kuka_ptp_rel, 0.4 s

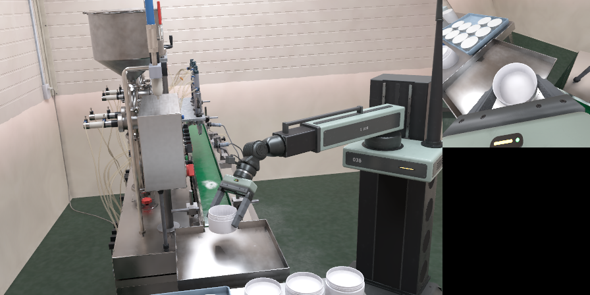R joints 20 114 19 -46 153, 832 -225 164, 73 -2 -68, -2 -100 0, 91. Torso joints 639. Camera 1861 621 824, -74 -60 -30, -62 79 -5

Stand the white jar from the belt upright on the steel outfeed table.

PTP_REL {A1 -4.46, A2 30.7, A3 -2.14, A4 -1.03, A5 2.33}
GRIP(87.0)
